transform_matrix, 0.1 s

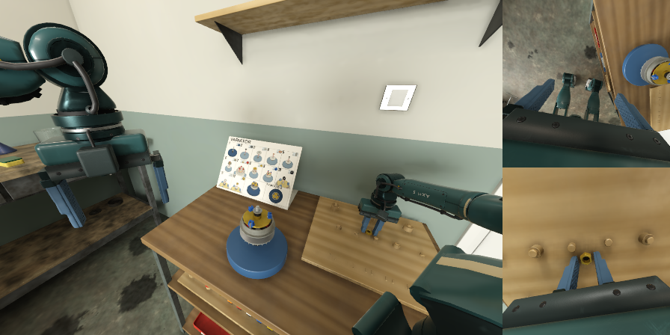R 297 -671 28, 2 1 -100, 79 62 3, 28. L 416 24 332, 0 0 -100, 0 -100 0, 110. Base. Head -30 25. Camera 109 -46 510, 79 -45 -42, -50 -87 0
right matrix: -0.616 0.787 0.023 0.297 0.788 0.616 0.011 -0.671 -0.006 0.025 -1.000 0.028; gripper: 0.028
left matrix: 1.000 0.000 0.000 0.416 0.000 -1.000 0.000 0.024 0.000 0.000 -1.000 0.332; gripper: 0.110
base: 0.000 0.000 0.000
head: -0.524 0.435

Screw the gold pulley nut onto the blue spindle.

right matrix: -0.615 0.788 0.024 0.296 0.788 0.615 0.010 -0.671 -0.007 0.025 -1.000 0.025
head: -0.523 0.435
